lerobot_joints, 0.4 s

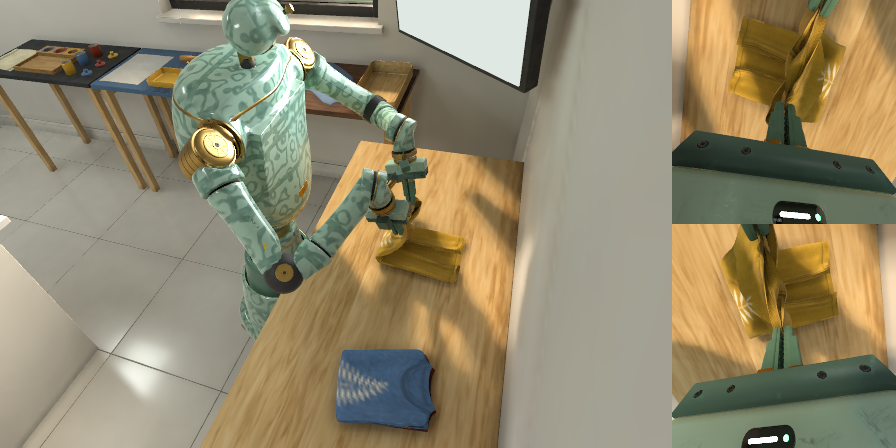R joints 51 28 -56 112 84 -109 11, 459 -68 150, 24 27 -93, 97 -7 23, 3. L joints 49 25 -53 110 83 -111 9, 465 60 148, 23 -28 -93, -97 -6 -23, 3. Torso joints 354. Base. Camera 650 -874 1015, -30 64 -71, 94 34 -9
{"right_j1.pos": 50.7, "right_j2.pos": 27.9, "right_j3.pos": -55.9, "right_j4.pos": 112.2, "right_j5.pos": 83.6, "right_j6.pos": -109.0, "right_j7.pos": 11.5, "right_grip.pos": 3, "left_j1.pos": 48.9, "left_j2.pos": 25.1, "left_j3.pos": -53.1, "left_j4.pos": 109.9, "left_j5.pos": 83.2, "left_j6.pos": -110.6, "left_j7.pos": 9.5, "left_grip.pos": 3, "t1.pos": 353.8, "forward.pos": 0.0, "left.pos": 0.0, "turn_left.pos": 0.0}

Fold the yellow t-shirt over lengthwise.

{"right_j1.pos": 50.6, "right_j2.pos": 28.0, "right_j3.pos": -55.9, "right_j4.pos": 112.5, "right_j5.pos": 83.5, "right_j6.pos": -109.0, "right_j7.pos": 11.6, "right_grip.pos": 1, "left_j1.pos": 48.8, "left_j2.pos": 25.2, "left_j3.pos": -53.2, "left_j4.pos": 110.1, "left_j5.pos": 83.1, "left_j6.pos": -110.6, "left_j7.pos": 9.6, "left_grip.pos": 2, "t1.pos": 353.8, "forward.pos": 17.4, "left.pos": -0.1, "turn_left.pos": -0.1}
